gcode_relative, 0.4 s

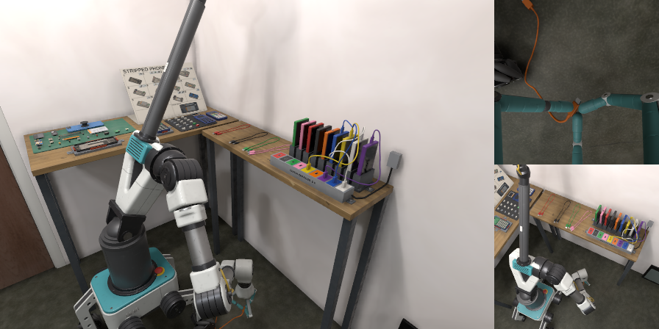R 369 -289 119, 0 0 -100, 62 -78 0, 8, tips 0 -12 167, 8 6 165, -7 6 165. Base. Camera -181 -922 1358, 58 66 -47, 75 -66 0

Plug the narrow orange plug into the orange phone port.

G91 G1 X7.2 Y9.0 Z45.3 A0.0 B0.0 C0.0 S0.3
